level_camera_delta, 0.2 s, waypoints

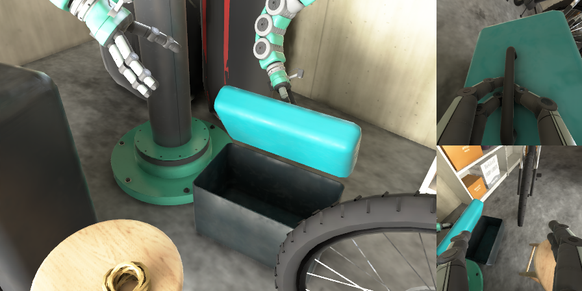R -104 326 634, 76 64 -15, -23 4 -97, 126, tips 0 -75 146, 12 74 147, -12 74 147. L 245 697 1016, 30 57 -77, -37 -67 -64, 0, tips 0 6 144, 12 -13 145, -12 2 143. Camera 1114, 0 63 77, 100 0 0

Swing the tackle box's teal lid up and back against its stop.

R500500500 L504503508495500503501t500503500i500497501m500498500
